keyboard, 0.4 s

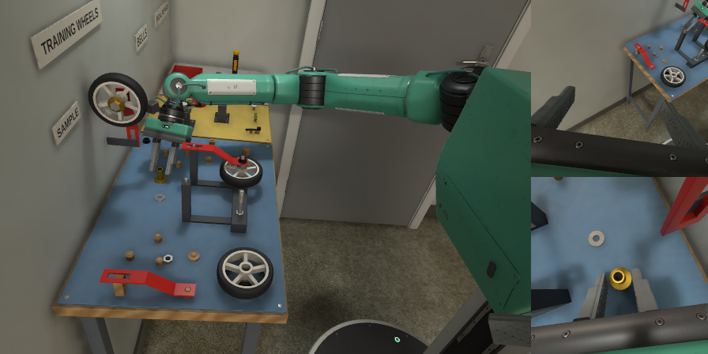R -199 556 718, -11 82 -55, -98 -1 18, 31. L 172 205 82, -72 59 37, 56 18 81, 110. Base. Camera 1413, 8 61 79, 99 -13 0

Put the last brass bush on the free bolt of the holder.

R> f1 x31
